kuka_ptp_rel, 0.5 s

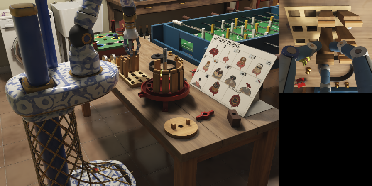R joints -8 25 24 122 -17 37 -13, 397 182 162, 0 0 -100, 55 83 0, 20, tips 0 -17 147, 13 9 146, -18 10 149. Torso joints 580. Base. Camera -315 -1265 707, 41 79 -45, 88 -48 -4

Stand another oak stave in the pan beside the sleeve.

PTP_REL {A1 15.05, A2 -16.30, A3 1.55, A4 8.35, A5 10.17, A6 4.68, A7 -20.79}
GRIP(4.9)
